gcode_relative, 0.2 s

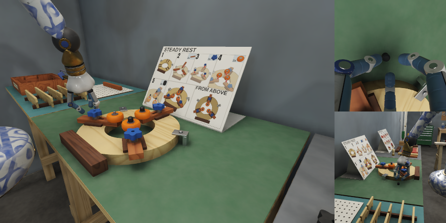R 431 125 51, 20 23 -95, 96 -21 15, 31, tips 0 -24 147, 21 12 147, -20 11 147. Base. Camera 191 -551 279, 65 67 -35, 71 -70 -1

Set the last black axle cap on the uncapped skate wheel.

G91 G1 X4.5 Y5.6 Z-17.9 A-0.5 B0.6 C-0.2 S31.2
